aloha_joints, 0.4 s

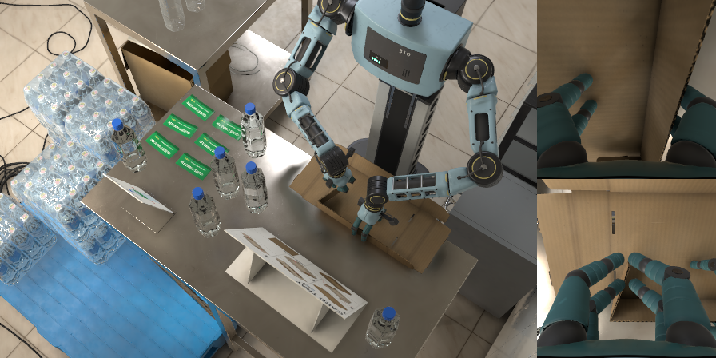R joints 55 7 -72 77 66 -99 -24, 408 20 83, -23 1 -97, 2 100 0, 4, tips 18 -10 131, 19 10 131, -19 11 131, -19 -10 131. L joints 68 41 -99 96 -116 67 60, 463 165 22, 10 0 -100, 99 -3 10, 76, tips 19 46 131, 19 -46 131, -19 -46 131, -19 46 131. Torso joints 817. Base. Camera 1236 439 1840, -35 -31 -88, -59 81 -5
[1.185, 0.719, -1.720, 1.681, -2.017, 1.163, 1.049, 0.68, 0.019, 0.046, 0.131, 0.019, -0.046, 0.131, -0.019, -0.046, 0.131, -0.019, 0.046, 0.131, 0.968, 0.127, -1.257, 1.352, 1.153, -1.727, -0.424, 0.03, 0.018, -0.010, 0.131, 0.019, 0.010, 0.131, -0.019, 0.011, 0.131, -0.019, -0.010, 0.131, 0.817, 0.000, 0.000, 0.000]

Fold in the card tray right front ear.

[1.169, 0.722, -1.736, 1.690, -2.077, 1.133, 1.090, 0.71, 0.019, 0.046, 0.131, 0.019, -0.050, 0.131, -0.019, -0.048, 0.132, -0.019, 0.045, 0.131, 0.859, 0.444, -1.343, 2.006, 1.190, -1.752, -0.069, 0.04, 0.018, -0.010, 0.131, 0.019, 0.010, 0.131, -0.019, 0.010, 0.131, -0.019, -0.010, 0.131, 0.815, 0.000, 0.000, 0.000]
